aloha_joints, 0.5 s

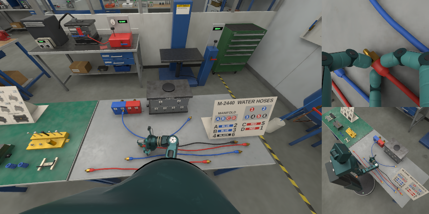R joints 0 -4 96 80 -97 91, 329 199 11, -7 64 -77, 8 -76 -64, 17, tips 0 -15 136, 15 9 136, -15 9 136. Torso joints 727. Base. Camera 104 17 767, 61 14 -78, 22 -98 0
[0.008, -0.077, 1.682, 1.399, -1.690, 1.590, 0.12, 0.000, -0.015, 0.136, 0.015, 0.009, 0.136, -0.015, 0.009, 0.136, 0.727, 0.000, 0.000, 0.000]

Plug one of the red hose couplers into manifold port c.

[0.007, -0.079, 1.777, 1.415, -1.706, 1.684, 0.01, 0.000, -0.013, 0.134, 0.007, 0.004, 0.131, -0.007, 0.004, 0.131, 0.728, 0.000, 0.000, 0.000]
